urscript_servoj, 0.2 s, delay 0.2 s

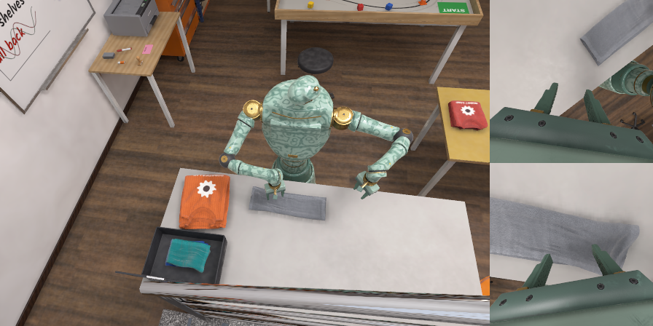R joints 66 26 -79 111 -159 115 18, 408 -71 92, 8 3 -100, 39 -92 1, 76. L joints 80 80 -65 116 133 -111 22, 401 369 257, 6 -16 -99, -77 -63 6, 51. Torso joints 346. Base. Camera 1208 56 1766, -51 -18 -85, -19 98 -9
servoj([1.1482, 0.4619, -1.3736, 1.9287, -2.7773, 2.0098, 0.3168]) # right
rq_move(80) # right
servoj([1.3946, 1.3963, -1.1290, 2.0292, 2.3252, -1.9396, 0.3798]) # left
rq_move(138) # left
set_torso([0.346])
set_base([0.000, 0.000, 0.0000])

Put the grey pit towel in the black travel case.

servoj([1.1999, 0.3087, -1.4366, 1.7663, -2.7372, 1.9840, 0.6353]) # right
servoj([1.4105, 1.3917, -1.1283, 2.0166, 2.3447, -1.9706, 0.4081]) # left
set_torso([0.345])
set_base([0.000, 0.000, -0.0001])
